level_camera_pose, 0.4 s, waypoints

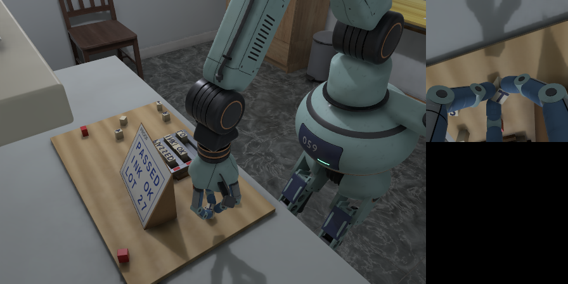R -2 551 473, -2 100 1, -97 -2 23, 13, tips 0 -11 142, 16 5 145, -15 4 145. Base. Camera 1429, 0 62 78, 100 0 0
R499638368498600501403498523013t500500500i500500500m500500500 B500500500

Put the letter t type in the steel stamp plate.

R497635395498600502414497551000t500500501i488498495m511498495
